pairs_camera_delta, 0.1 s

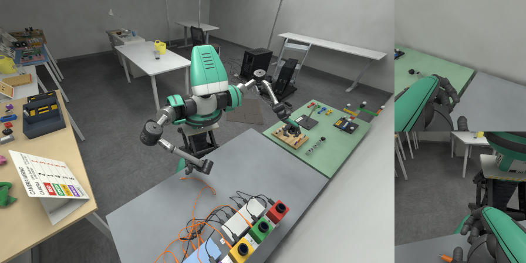R -74 236 1026, -52 66 54, -10 -68 73, 12, tips 17 28 106, 18 66 107, 6 43 75, -10 40 66, -21 39 60. L 625 42 1099, -4 97 23, -100 -4 2, 14, tips 17 -27 107, 17 -68 108, 6 -43 74, -10 -40 66, -21 -39 59. Base. Camera 1748, 2 -74 -68

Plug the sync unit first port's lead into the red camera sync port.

R: position x=-1 y=+31 z=+28 rotation rx=-0.1 ry=+0.0 rz=-0.1 grip=+1 index index_x=+0 index_y=+0 index_z=+0 middle middle_x=+0 middle_y=+0 middle_z=+0 ring ring_x=+0 ring_y=+0 ring_z=+0 little little_x=+0 little_y=+0 little_z=+0 | L: position x=+0 y=+0 z=+0 grip=-1 thumb thumb_x=+0 thumb_y=+0 thumb_z=+0 index index_x=+0 index_y=+0 index_z=+0 middle middle_x=+0 middle_y=+0 middle_z=+0 ring ring_x=+0 ring_y=+0 ring_z=+0 little little_x=+0 little_y=+0 little_z=+0 | base forward=+0 left=+0 turn_left=+0.0
